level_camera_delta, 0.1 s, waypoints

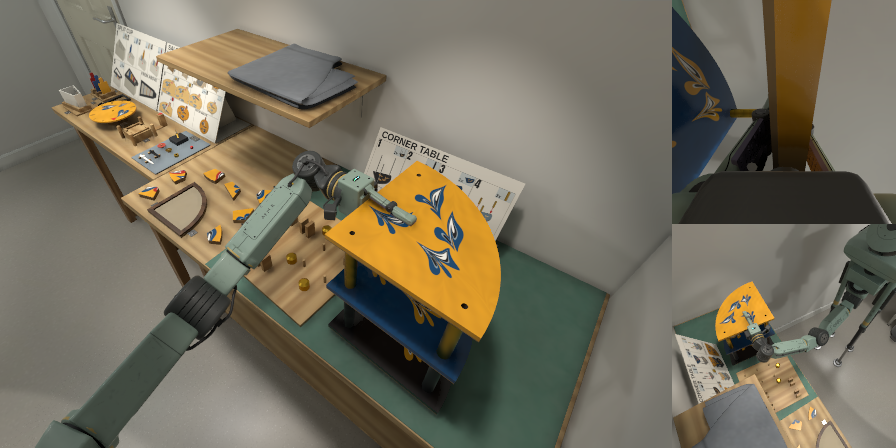R 128 481 479, 75 -2 -67, -1 -100 1, 12. Base. Camera 1604, 0 71 70, 100 0 0

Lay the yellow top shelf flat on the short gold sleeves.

R500505498499501499488 B500499500
